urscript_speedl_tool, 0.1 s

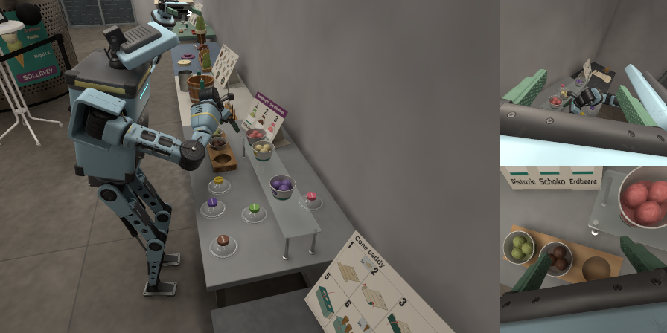R -104 719 1362, 36 87 34, 69 -1 -72, 110. L -293 263 1618, 61 8 -79, -78 -10 -62, 110. Base. Camera 915, 0 58 82, 100 0 0

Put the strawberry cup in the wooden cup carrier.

speedl(in_tool([0.094, 0.202, -0.018, -0.08, 0.00, 0.16]), a=5) # right
rq_move(1) # right
speedl(in_tool([0.000, 0.000, 0.000, 0.00, 0.00, 0.00]), a=5) # left
rq_move(0) # left
set_base([0.000, 0.000, 0.00])
